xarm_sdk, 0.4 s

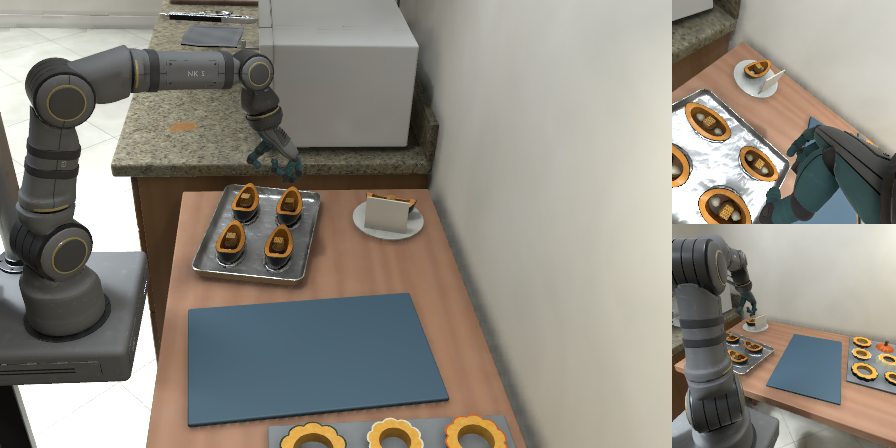R 426 167 1050, -35 10 -93, 89 -26 -37, 29, tips 12 11 91, 13 68 92, 5 37 62. Base. Camera 412 -975 1746, 10 81 -58, 99 -9 5
arm.set_servo_cartesian([426.5, 167.3, 1050.4, -158.4, -0.1, 73.9])
arm.set_gripper_position(303)
arm.move_thumb(12.4, 10.8, 90.6)
arm.move_index(12.9, 67.8, 91.6)
arm.move_middle(5.2, 36.5, 62.2)
base.move(0.0, 0.0, 0.0)

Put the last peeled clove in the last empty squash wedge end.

arm.set_servo_cartesian([427.9, 164.1, 1049.8, -158.4, 0.0, 73.8])
arm.move_thumb(12.2, 10.8, 91.3)
arm.move_index(12.6, 67.9, 91.6)
arm.move_middle(5.2, 36.5, 61.8)
base.move(-0.1, -0.1, 0.0)
